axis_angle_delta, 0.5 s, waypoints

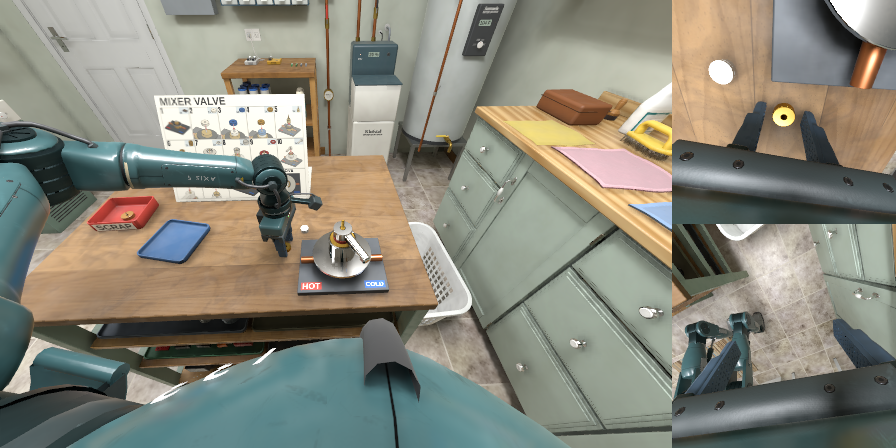R 311 -439 256, 0 0 -100, 0 -100 0, 110. L 450 202 17, -1 0 -100, -100 -5 1, 42. Base. Head 10 46. Camera 109 14 470, 69 12 -72, 17 -99 0

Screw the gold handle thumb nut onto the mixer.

right position: 0.0 0.0 0.0
left position: 0.0 0.0 0.0; gripper: 0.2
base: 0.0 0.0 0.0
